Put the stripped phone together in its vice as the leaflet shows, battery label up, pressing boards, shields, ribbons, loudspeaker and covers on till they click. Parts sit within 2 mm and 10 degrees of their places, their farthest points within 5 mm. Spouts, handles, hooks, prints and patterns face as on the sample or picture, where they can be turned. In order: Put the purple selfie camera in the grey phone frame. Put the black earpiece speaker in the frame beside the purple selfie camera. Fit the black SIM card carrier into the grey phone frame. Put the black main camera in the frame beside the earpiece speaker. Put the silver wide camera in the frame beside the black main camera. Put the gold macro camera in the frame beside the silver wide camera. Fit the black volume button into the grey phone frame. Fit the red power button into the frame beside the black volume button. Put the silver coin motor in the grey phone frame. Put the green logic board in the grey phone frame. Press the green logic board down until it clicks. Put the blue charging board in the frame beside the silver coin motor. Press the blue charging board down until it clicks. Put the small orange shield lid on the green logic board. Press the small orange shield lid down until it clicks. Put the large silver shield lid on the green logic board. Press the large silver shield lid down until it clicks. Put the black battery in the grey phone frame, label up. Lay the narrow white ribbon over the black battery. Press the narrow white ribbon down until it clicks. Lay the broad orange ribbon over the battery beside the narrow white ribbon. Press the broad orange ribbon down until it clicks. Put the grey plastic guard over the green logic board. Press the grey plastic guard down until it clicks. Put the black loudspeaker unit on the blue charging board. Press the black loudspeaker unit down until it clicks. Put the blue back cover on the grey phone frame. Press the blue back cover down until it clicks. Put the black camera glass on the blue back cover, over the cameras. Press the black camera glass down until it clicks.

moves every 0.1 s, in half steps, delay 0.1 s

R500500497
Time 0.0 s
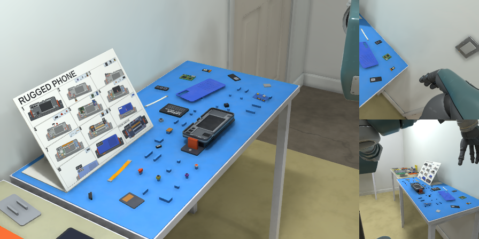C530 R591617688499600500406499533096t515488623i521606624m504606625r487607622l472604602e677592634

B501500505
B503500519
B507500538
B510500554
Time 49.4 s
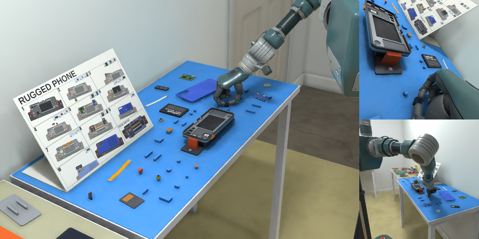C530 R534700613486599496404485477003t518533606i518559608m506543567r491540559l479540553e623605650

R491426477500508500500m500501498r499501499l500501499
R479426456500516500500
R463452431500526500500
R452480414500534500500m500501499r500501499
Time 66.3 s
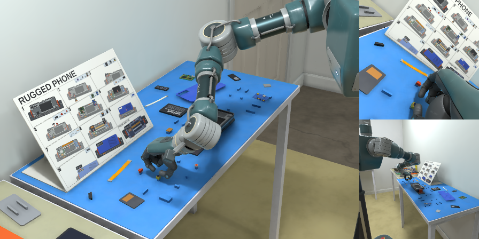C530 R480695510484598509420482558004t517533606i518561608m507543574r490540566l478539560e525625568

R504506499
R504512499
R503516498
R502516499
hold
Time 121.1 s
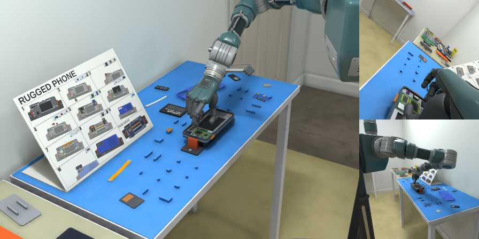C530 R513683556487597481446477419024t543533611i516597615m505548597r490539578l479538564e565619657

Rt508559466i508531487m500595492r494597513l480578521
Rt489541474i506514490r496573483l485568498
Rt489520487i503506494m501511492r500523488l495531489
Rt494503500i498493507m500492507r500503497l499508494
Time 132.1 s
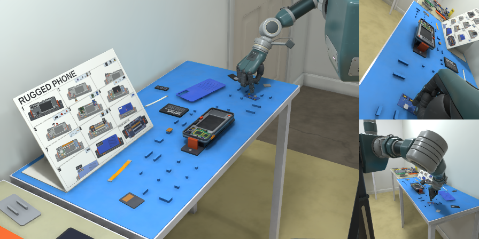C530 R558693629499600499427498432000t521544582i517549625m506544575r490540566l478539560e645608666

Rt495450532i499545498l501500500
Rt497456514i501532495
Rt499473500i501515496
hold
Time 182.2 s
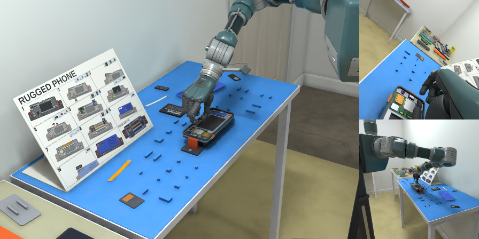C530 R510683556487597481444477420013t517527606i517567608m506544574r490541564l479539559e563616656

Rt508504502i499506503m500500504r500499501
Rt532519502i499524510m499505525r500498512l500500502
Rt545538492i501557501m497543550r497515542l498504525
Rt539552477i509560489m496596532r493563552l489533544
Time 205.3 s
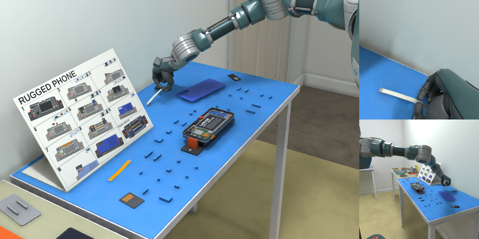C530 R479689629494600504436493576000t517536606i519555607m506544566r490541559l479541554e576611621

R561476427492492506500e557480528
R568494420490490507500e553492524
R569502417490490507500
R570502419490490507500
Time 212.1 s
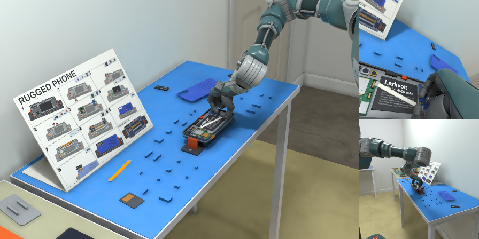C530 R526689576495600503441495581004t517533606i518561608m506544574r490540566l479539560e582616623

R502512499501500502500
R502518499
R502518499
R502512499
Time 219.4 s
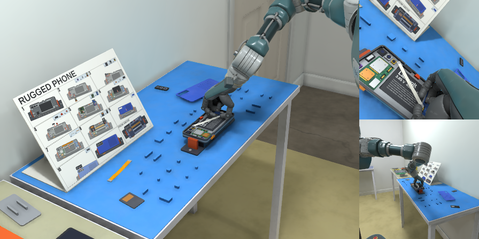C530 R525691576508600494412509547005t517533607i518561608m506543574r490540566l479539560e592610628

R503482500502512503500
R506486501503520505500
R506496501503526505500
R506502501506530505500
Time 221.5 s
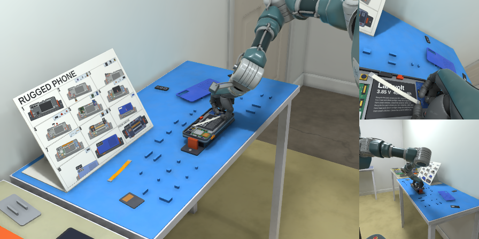C530 R527692578496600503452496588005t517532607i518561608m506543574r490540566l479539560e580616622

Rt500501500
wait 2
Rt500505500i500495500
hold
Ri501495500
Ri501495500
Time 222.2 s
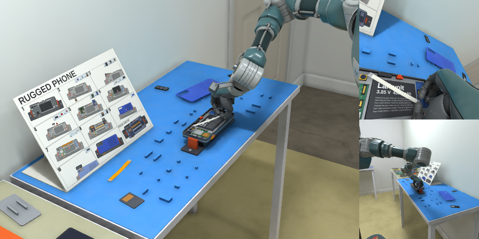C530 R527692578496600502452496588000t518537607i518557608m506543574r490540566l479539560e580616623

Rt500497500i500499500
Rt500498499i500499499m500500499r500500499l500500499
Rm500500498r500500498l500500498
Rt500501499i500498499m500500498
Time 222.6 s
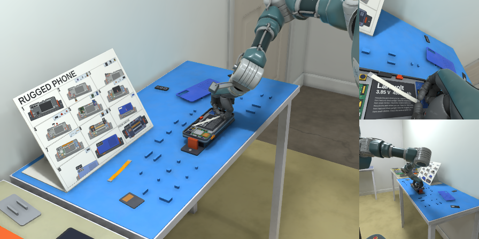C530 R527692579496600502452496588000t518535606i519555608m506543573r490540565l478539559e580616623

Rm500500498r500501498l501501498
hold
hold
R502500499497500507500m500500499
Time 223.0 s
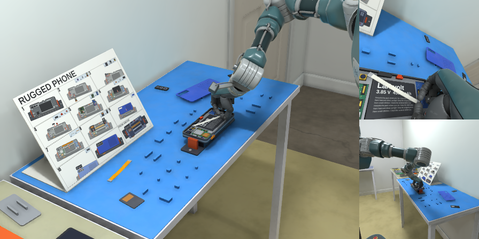C530 R527692579496600502452496588000t517535606i519555608m506543571r490541563l479540557e580616623

R503500498494500512500
R504500499490500514500
R503500500490500517500
R504498502490500517500
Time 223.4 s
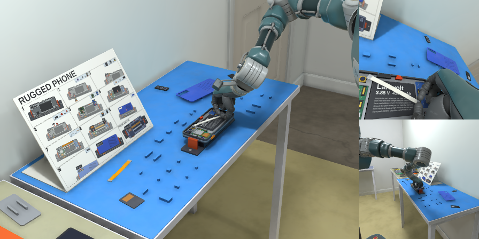C530 R527692578488599497452497588000t517535606i519555608m507543570r490541563l479540557e583616624

R504500499492500516500
R504500499492500516500
R503500500490500514500
R503500500494500509500
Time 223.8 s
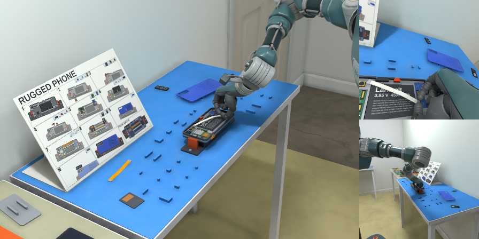C530 R527691579477597491453497588000t517535606i519555608m507543570r490541563l479540557e589615627

hold
hold
R500500497
hold
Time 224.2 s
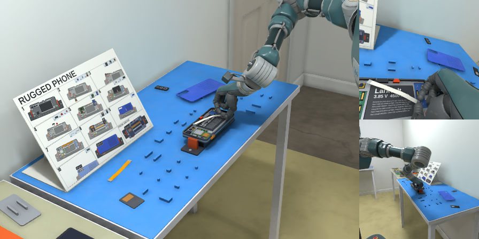C530 R527691579474596489453498588000t517535606i519555608m507543570r490541563l479540557e591615627

hold
R502500499500488500500
R501498502502478499500
R502498503500472497500
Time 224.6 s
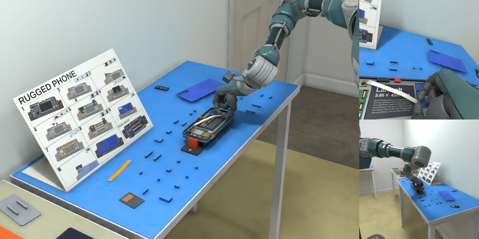C530 R527691579475596488448498585000t517535606i519555608m507543570r490541563l479540557e592615628

R501500502499468498500
R503502500500466500500
R504502502500466500500
R501502502499470498500
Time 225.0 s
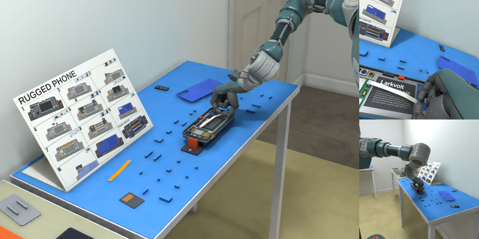C530 R528691579479596483430498571000t517535606i519555608m507543570r490541563l479540557e600612630

R501504502499474498500
R500504500500484500500
R502502499
hold
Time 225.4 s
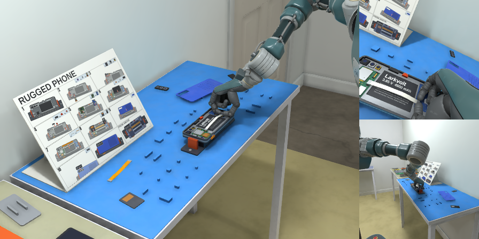C530 R528691579483596480420498559000t517535606i519555608m507543570r490541563l479540557e605609631

hold
hold
R500502497502500499500
R500502497503500498500
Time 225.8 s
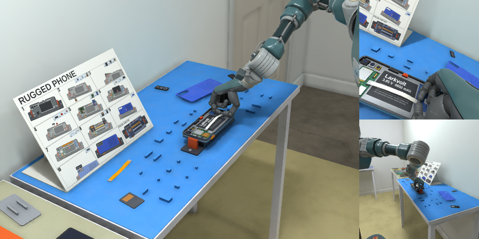C530 R528691580483596480420498559000t517535606i519555608m507543570r490541563l479540557e605609631

R500502497507500495500
R500502497510500493500
R500502497513500494500
R500502497513500494500
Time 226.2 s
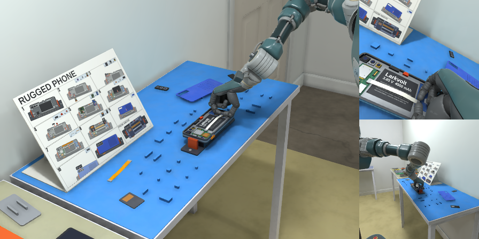C530 R528691579487598485419498559000t517535606i519555608m507543570r490541563l479540557e603610631

R500502497511500492500e474498494
R500502497510500493500
hold
hold
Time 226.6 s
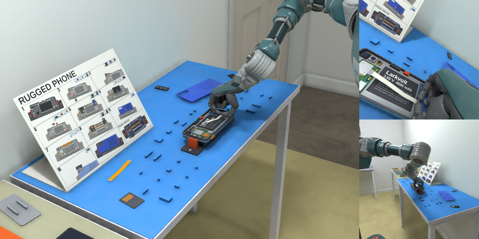C530 R528692580491599493419497559000t517535606i519555608m507543570r490541563l479540557e598610630

R502500499502500499500
hold
hold
hold
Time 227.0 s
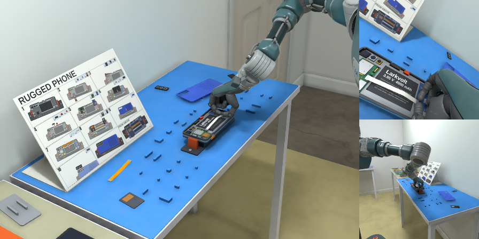C530 R528692580492599493419498559000t517535606i519554608m507543570r490541563l479540557e597610630

R502502499500504500500
R502502499500506500500
R502502499500506500500
R502500499502506499500
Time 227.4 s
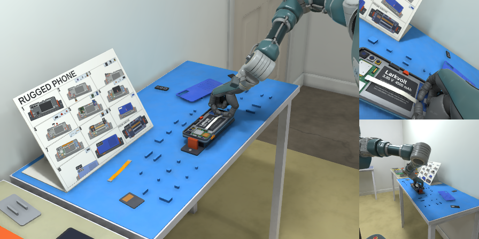C530 R528692580492599493421498561000t517535606i519554608m507543570r490541563l479540557e597611630

R502500499504504499500
R500500497504500499500
R500502497505500497500
R500500497507500495500
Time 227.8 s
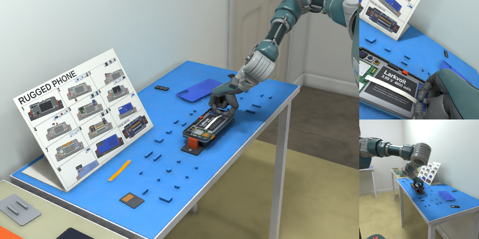C530 R528692580493600496422497563000t517535606i519554608m507543570r490541563l479540557e595611629

hold
hold
R502502499
hold
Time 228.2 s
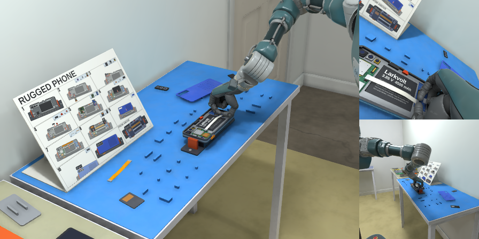C530 R528692580494600498422497563000t517535606i519554608m507543570r490541563l479540557e594612629

hold
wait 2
Rt500501500
R500500497502498499500
R500500497503498498500m500500501
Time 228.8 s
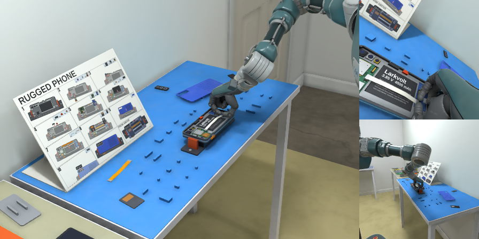C530 R528692580494600498422497563000t517535606i519554608m507543570r490541563l479540557e594612629

R500500497505500497500
R502500499507500495500
Rl500499501
Rr500500501
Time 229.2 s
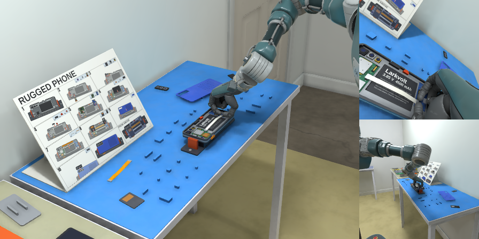C530 R528692580497600501422497562000t517535606i519554608m507543571r490541563l479540557e592612628

hold
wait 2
Rt501500500i500499500r500500499
Rt500499500i500501500
Rt500498500i500502500
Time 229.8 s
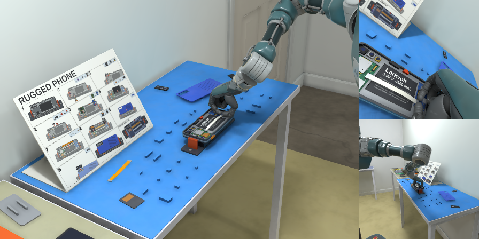C530 R528692580497600502422497562000t518535606i519554608m507543571r490541564l479539558e592612628

Rt499496500i499505500r500500501
Rt500498500i499506500m500500502r500500502l500500501
hold
Rm500500502l500500501
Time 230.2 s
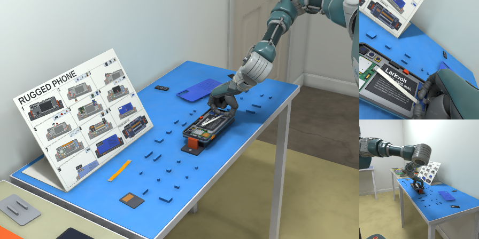C530 R528692580497600502422497562004t517532606i518559608m507543572r490541564l479539558e592612628

Rr500500501
hold
R500492493501500502500
R497476485503500505500l500500501
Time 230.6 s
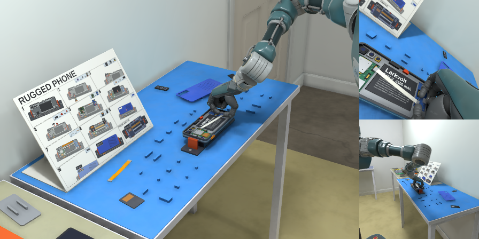C530 R528692580497600502422497562005t518533606i518561608m507543574r490541565l478539559e592612628

R489468471507500510500
R484472457510500515500
R481480449513500518500
R481484449513500518500e438516471
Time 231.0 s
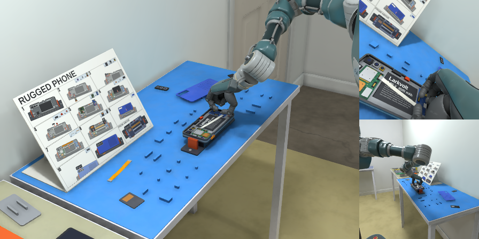C530 R526686575491599506422489562005t518533606i518561608m507543574r490541566l478539560e587613626

R485490462509500513500
R493496480505500507500
Rm500500501
hold
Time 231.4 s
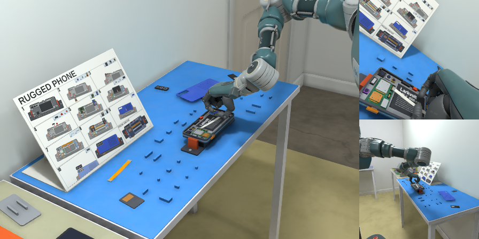C530 R522683568481597513424478561005t518533606i518561608m507543574r490541566l478539560e577616621

hold
Rt503502501i500503501m499500501
R502500499t524513502i498519509m499501514r500499507l501500501
Rt541530495i501553507m497530545r498507532l500500514
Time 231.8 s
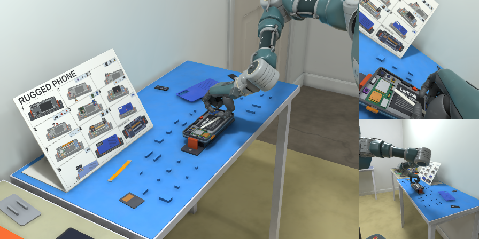C530 R523683568481597512424478561004t520534607i518564609m506543576r490541566l478539560e577616621

Rt541545482i505566495m497582543r494547553l492523540
Rt521551470i507553484m499600512r491591532l482564536
Rt497543471i508525485m501573484r493589500l478579507
Rt488527481i505509492r499551482l487554488
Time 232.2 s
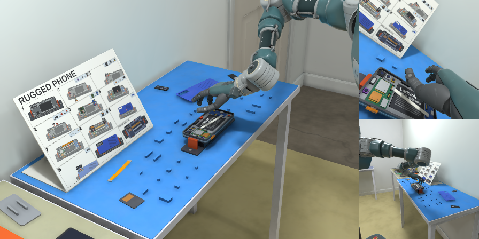C530 R523683568481597512424478561033t568586586i522635606m503633618r482609620l466582605e577616621

Rt494510492i502500501m501506495l497516491
Rt497495504i494477518m500479513r502494504l500502499
Rt495479512i491445527m499432516r503457516l502484509
Rt485465513i493423519m501405482r505415497l512444508
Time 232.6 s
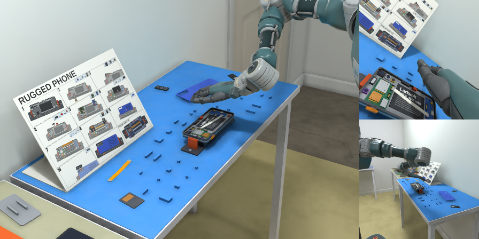C530 R523683568481597512424478561015t557599578i522625614m504633618r483632609l458615592e577616621

Rt473456503i498435504m502426454r506418460l519426478
Rt471462495m503468456r505452451l514446459
Rt480476494l509482466
Ri500495498m500499494l503498487
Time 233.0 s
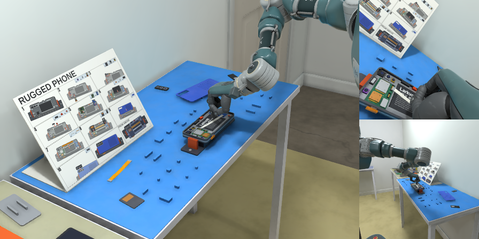C530 R523683568481597512424478561000t528550584i517551625m506544578r490540574l477538569e577616621

Ri500495499m500500497r500500494l501500495
R490502493505500507500t498498499i500499500m500500498
R471504484513500515500i500499500
R456504475518500522500i500501500
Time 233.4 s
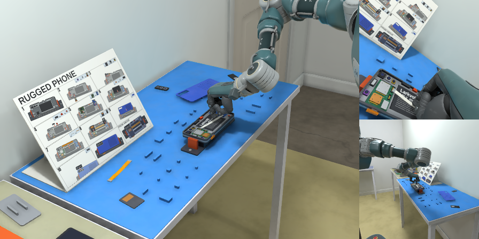C530 R521683567478597515425474560000t521545581i517547624m506544574r490540567l478538560e576616620

R449504472520500525500
R458512478518500522500
R472524485512500516500i500502501
R489526491506500508500i500502501
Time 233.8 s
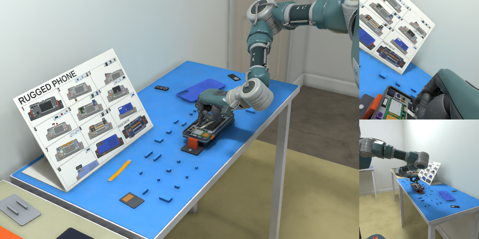C530 R511685563464589527430455556000t521544580i518545624m506544574r490540566l478538560e566623612

hold
R502504499
hold
hold
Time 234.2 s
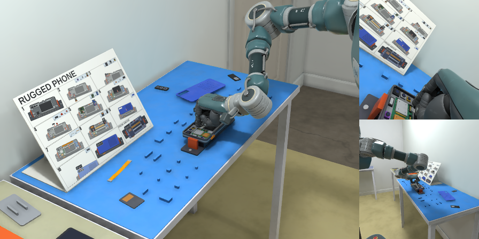C530 R510687563462588528431453555000t521544580i518547624m506544574r490540566l478538560e564625609

hold
R504500495e495496496
R506500491e494498495
R507500490e495500496
R509500491e498502497
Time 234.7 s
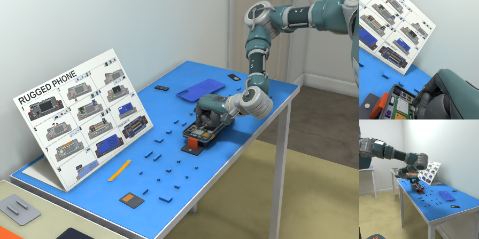C530 R510687562462588528431453555000t521544580i518547624m506544574r490540566l478538560e564625609

R509500491e498502497
R509500491
hold
hold
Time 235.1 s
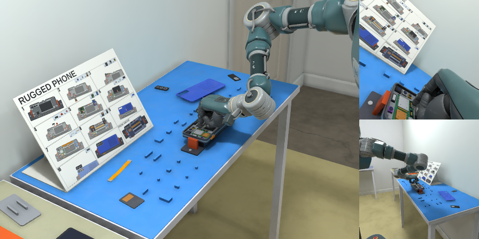C530 R512687560462588528431453556000t521544580i518547624m506544574r490540566l478538560e563626608

hold
R500502497
R500504497
hold
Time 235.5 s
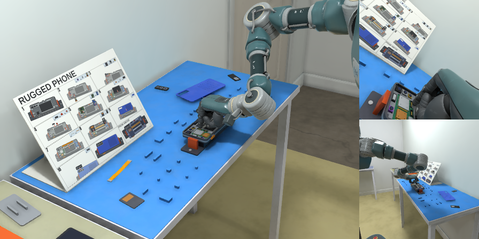C530 R512687560462588528431453556000t521544580i518547624m506544574r490540566l478538560e563626608

R500502497i499501500
R499502496
hold
hold
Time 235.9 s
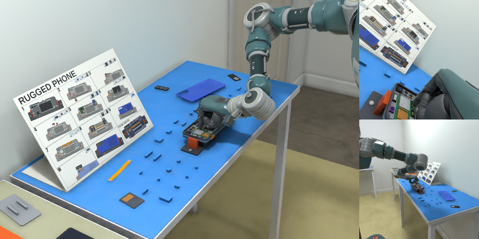C530 R511688560462588528431453556000t521544580i517547624m506544574r490540566l478538560e563626608

R502500496
R502496496i499503501
R502490499499500498500
R503488505489498488500
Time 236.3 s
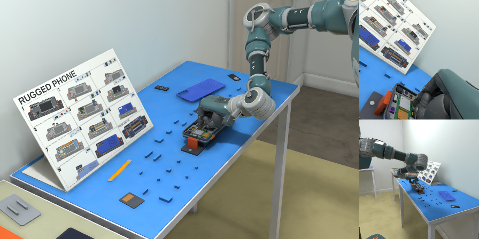C530 R511687560462588528431453556000t521544580i517547624m506544574r490540566l478538560e563626608

R505488511479496473500i499500500
R506488515472494464500i500499500
R506488515471494462500e541448544
R505490514472494464500
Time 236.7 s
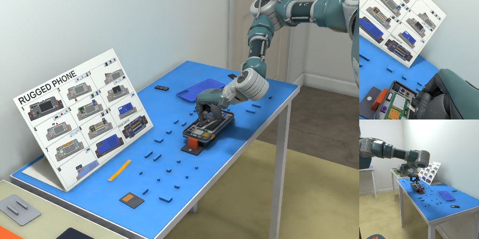C530 R513685562480597512422477558000t521544580i517548625m506544574r490540566l478538560e568620614

R504492509475494468500
R503494505485496482500
hold
hold
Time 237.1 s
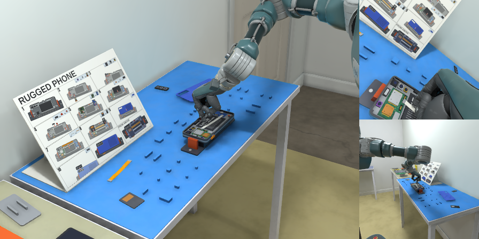C530 R514683563498600498418500557000t521544580i517548625m506544574r490540566l478538560e575613620

hold
hold
hold
R503502498
hold
R503502498
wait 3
Rt500501508i499508502
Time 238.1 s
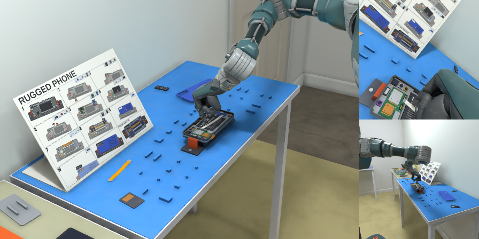C530 R514684563498600498418500557000t521544580i517548625m506544574r490540566l478538560e575613620

Rt498492529i497527504
Rt496468542i498545502
Rt495449532i499546497l501501499
Rt497456513i501531495
